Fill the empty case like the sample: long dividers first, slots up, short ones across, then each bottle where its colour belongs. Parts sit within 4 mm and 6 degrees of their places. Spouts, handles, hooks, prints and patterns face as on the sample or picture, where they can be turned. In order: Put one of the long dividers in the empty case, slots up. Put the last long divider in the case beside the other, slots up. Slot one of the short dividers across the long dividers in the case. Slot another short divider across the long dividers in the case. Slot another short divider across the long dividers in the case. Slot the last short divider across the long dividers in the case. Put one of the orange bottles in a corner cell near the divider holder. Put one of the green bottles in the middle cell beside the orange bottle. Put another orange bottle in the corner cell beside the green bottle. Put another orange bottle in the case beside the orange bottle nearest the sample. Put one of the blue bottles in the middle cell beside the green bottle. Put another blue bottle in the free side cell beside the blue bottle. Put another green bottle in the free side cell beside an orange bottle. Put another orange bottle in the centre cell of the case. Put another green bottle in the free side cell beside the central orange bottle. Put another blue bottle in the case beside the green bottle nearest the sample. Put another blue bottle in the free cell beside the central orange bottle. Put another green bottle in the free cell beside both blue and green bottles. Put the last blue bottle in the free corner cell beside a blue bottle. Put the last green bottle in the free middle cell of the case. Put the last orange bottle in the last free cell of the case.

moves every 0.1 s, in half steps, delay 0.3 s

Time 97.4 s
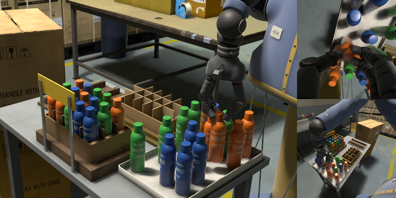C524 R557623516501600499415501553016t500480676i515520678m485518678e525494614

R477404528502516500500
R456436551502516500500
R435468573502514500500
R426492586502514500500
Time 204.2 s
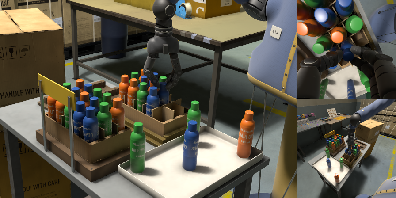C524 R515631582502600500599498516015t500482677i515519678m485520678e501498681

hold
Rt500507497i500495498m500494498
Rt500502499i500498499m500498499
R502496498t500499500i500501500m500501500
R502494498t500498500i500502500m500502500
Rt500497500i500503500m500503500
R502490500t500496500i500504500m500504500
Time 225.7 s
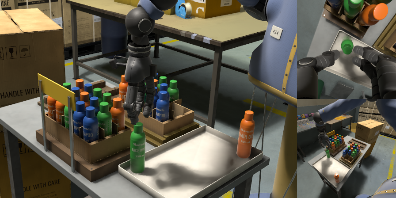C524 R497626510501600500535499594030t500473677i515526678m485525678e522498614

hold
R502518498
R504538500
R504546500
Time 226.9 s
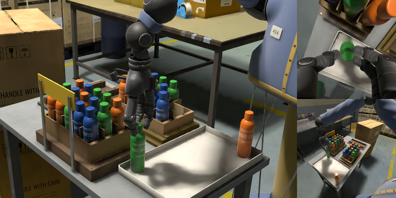C524 R498636510501600500535500594030t500473677i515526678m485525678e518503612

Rt500505500i500496500m500494500
Rt500505500i500496500m500494500
Rt500501500i500495500m500499500
Rt500503499i500499500m500497499
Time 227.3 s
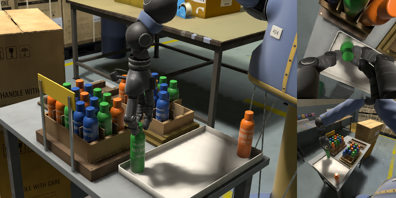C524 R498636510501600500535500594020t500478677i515522678m485520678e518503612

Rt500507497i500497498m500495497
Rt500510496i500495498m500492497
Rt500508497i500496498m500494498
R504492500i500495498m500494498
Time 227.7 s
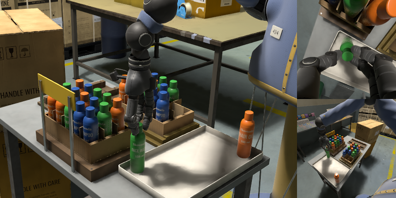C524 R498636510501600500535500594018t500479677i515520678m485519679e518503612

R504464500
R502432498500504500500m500493498
R502404498500514500500t500508497
R504390500500524500500i500493498
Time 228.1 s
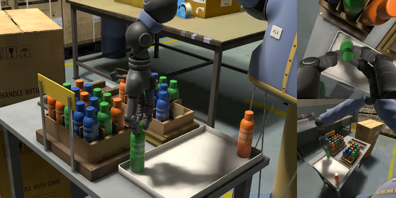C524 R498635511501600500535500594016t500480676i515520678m485518678e518503613

R504384500500530500500t500509497i500491498m500497499
R506386505502532500500t500510497i500490497e531458510
R510388515502534498500t500509497e530456518
R517394530502534498500m500497499e523456531
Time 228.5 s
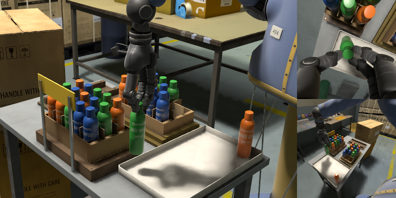C524 R498615511501600499546501589014t500481676i515521678m485514677e522495616

R524406551502536498500e508458551
R533420566502538500500e498464566
R539442583500538500500e488470583
R546462594502536498500
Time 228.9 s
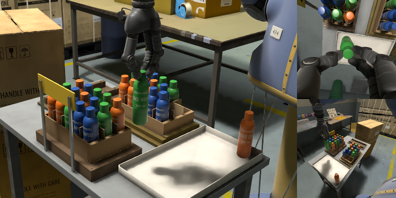C524 R500592515501600499566500575014t500482676i515522678m485515677e527484623

R547478600502534498500
R549490602502532498500
R549496602502528498500
R551498602502528496500e481500596
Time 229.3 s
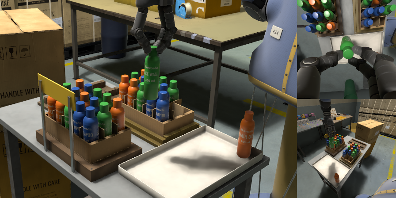C524 R508581534501600499584500554014t500482676i515522678m485515677e525477642

R551500602502528496500e485502597
R549502600502528498500e483508595
R544518592502530498500e478518582
R536538573502530498500i500488496m500498500e473528561
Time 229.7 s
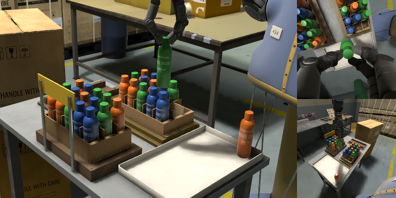C524 R517580556501600499594499535014t500482676i515522678m485515677e520476664

R521564541502528496500e465540526
R509580513502524496500e460546497
R504578498502520498500e463544486
R502562496502516500500
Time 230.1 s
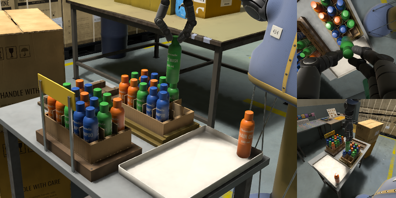C524 R524586573501600499599499514014t500482676i515522678m485515678e516478682

R504532500
R506508503
Rt500507497i500489496
Rt500508497i500488496m500498499
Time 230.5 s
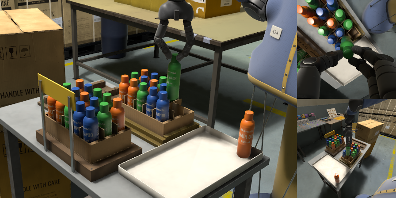C524 R524601574503600500600497500014t500481676i515522678m485515678e509486680

hold
hold
R502498496
hold
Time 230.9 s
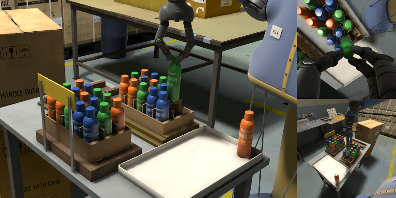C524 R525601574503600500600497500014t500481676i515521678m485515678e509487680

hold
hold
R502516500496502500500
R502534500
R502538502496500498500
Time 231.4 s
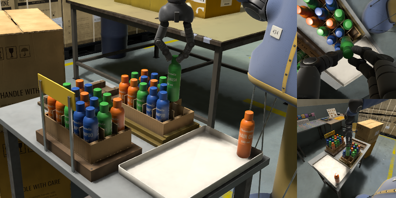C524 R525602574503600500600497500014t500481676i515521678m485515678e509487679

R504534498
R504538498e485522494
R504548498e483524488
R504562500e478534485
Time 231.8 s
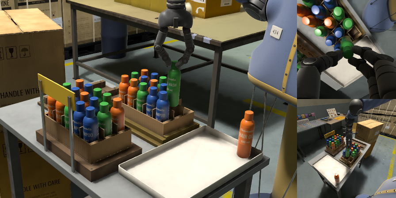C524 R524607574503600498600497499014t500481676i515521678m485515678e505492680

R502572500e474544485
R502570500e474544485
R502558500
R504538500
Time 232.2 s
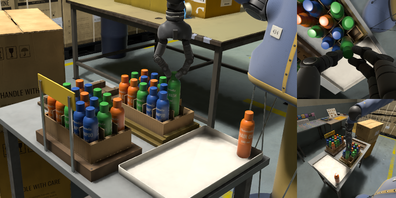C524 R525618574504600497600496500014t500481676i515521678m485515678e502497678

R504522498
R504508498
R504508500
hold
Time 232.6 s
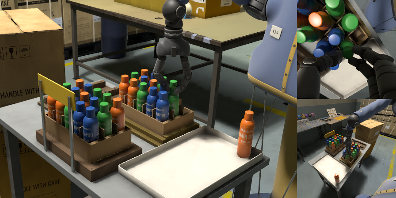C524 R524631574504600497600496499014t500481676i515521678m485515678e498504674

hold
Rt500504499i500494498m500499500
Rt500500501i500499500m500500501
R504504500t500498500i500501500m500502500
R502502500t500497500i500503500m500503500
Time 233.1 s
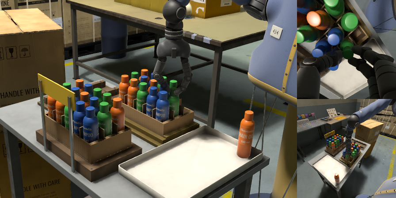C524 R524631573504600497600496499014t500482676i515521678m485514677e497504674

R502498500t500497499i500504500m500504499
R504490500500500502500t500495500i500506500m500509500
R504466496504500504500t500495500i500504500m500509500
R509446491505498507500i500500501m500506501e526458485
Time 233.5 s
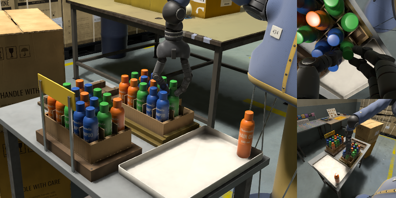C524 R524632574504600497600496499019t500479676i515523678m485516677e497505674

R537454474504492504500i500498500e526460465
R567474459502484502500
R586490450502482500500
R589494446500482500500
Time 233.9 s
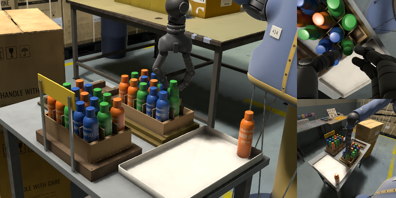C524 R525625573501600499600499500030t500473676i515527678m485525678e500500673

R591496444500482500500e521492422
R591498446500482500500e525490420
R593498446500482500500e525492420
R591498446498482498500e525498424
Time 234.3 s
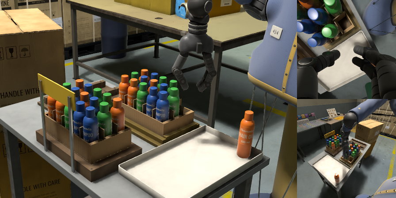C524 R543623562500600500599500513030t500473676i515526678m485525678e505496658

R589500446498482498500e529500423
R587500448500482500500
R585502447500482500500
R582504451498482498500
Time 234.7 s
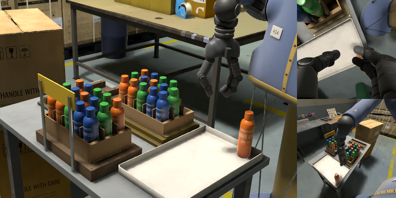C524 R562623551500600500596500527030t500473676i515526678m485525678e512493641

R565510461498484498500e525508444
R547512473498488500500
R526508487500494500500
hold
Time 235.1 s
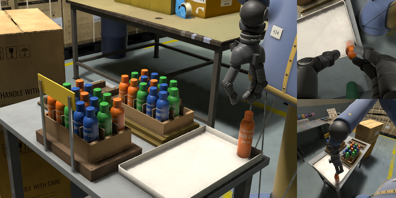C524 R579624541501600500592499539030t500473676i515526678m485525678e519493624

hold
hold
hold
hold
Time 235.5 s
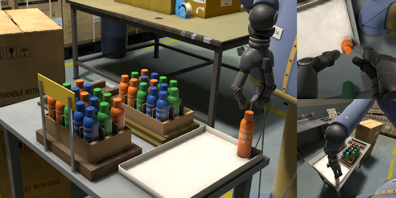C524 R584626538501600500590499543030t500473676i515526678m485525678e523493617

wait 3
R504520500
R504540498
R504546498
R502538498
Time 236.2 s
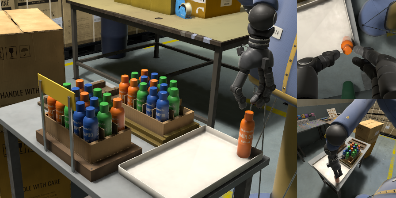C524 R584626539501600500590499543030t500473676i515526678m485525678e523493618

R502522500
R502506500
hold
hold
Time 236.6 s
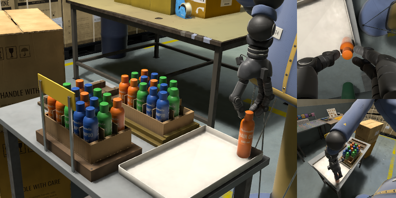C524 R584634538501600500590499543030t500473676i515526678m485525678e521499613

Rt500503500i500496500m500496500
Rt500504500i500495500m500495500
Rt500504500m500495500
Rt500504500i500495500m500495500
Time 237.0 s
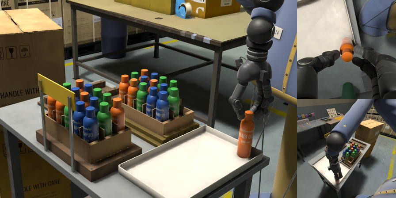C524 R584635539501600500590499543030t500473676i515526678m485525678e521500613

Rt500504500i500495500m500495500
Rt500504500i500495500m500499500
Rt500499500i500495500
Rt500502499i500499499m500497499
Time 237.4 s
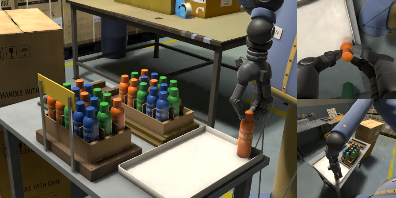C524 R584635539501600500591499543020t500478676i515521678m485520678e521500613

Rt500506498i500496498m500493498
Rt500508497
R504494498
R504470500i500496498e504480515
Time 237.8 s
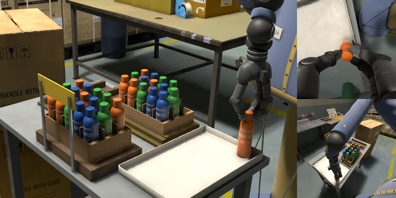C524 R584635539501600500591499543018t500477677i515517678m485519678e521500613

R502440502498502500500t500507498i500495498m500494498e508464531
R497414506498510500500e509452547
R491400511500518500500t500508498m500493498
R477400522500522500500t500508497i500494498
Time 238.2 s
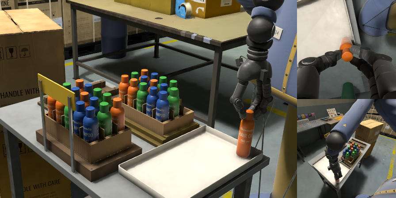C524 R584633539501600500590499543016t500479676i515518678m485518678e521498614

R464410532500524498500t500509497i500493498m500492497
R448426546502526498500e481474592
R437442557502526498500e479480596
R432464565502522500500m500493498e473492598
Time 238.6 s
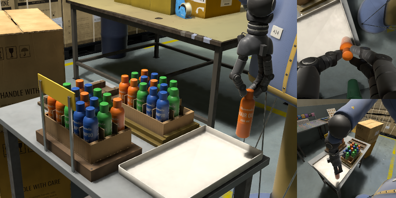C524 R581614541501600498595500533015t500480676i515518678m485518678e522488627

R428478568502520500500e469502597
R425490570502520500500e469510597
R425496570500520500500e469514595
R428500568502518500500e473516592
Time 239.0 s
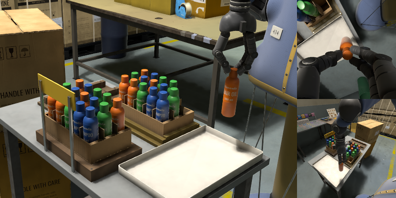C524 R568602553502600498599498515015t500480676i515517678m485517678e517483647

R428498568502518500500e478516590
R430498566502518500500e482518588
R435498561502516500500e484518583
R446502550502514500500e488518567
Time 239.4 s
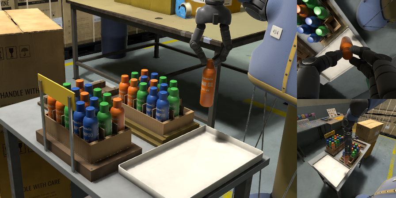C524 R551601567502600498600498501015t500480676i515517678m485518678e510486668

R461502538502512500500e492514549
R482500520
hold
hold
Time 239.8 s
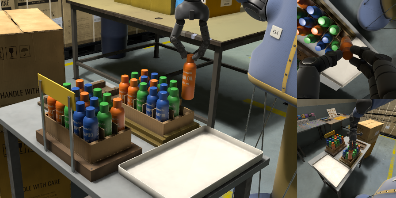C524 R537601580503600498599496489015t500480676i515517678m485518678e507490685

R502498498500500502500
hold
hold
R504512498500506500500
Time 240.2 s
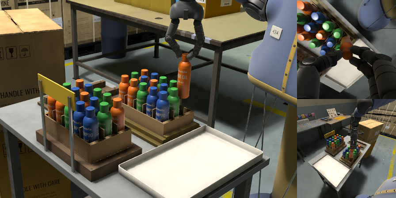C524 R534602583503600499599497486015t500480676i515517678m485518678e507490688

R504528496500512498500
R502534496
R502532498
R504538500e485522492
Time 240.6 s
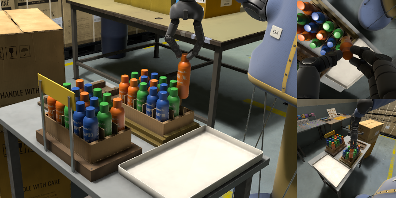C524 R534603583503600498599497485015t500480676i515517678m485518678e506491688

R504552500e481528490
R504564498e476536485
R504570498e472544483
R504562498e476540485
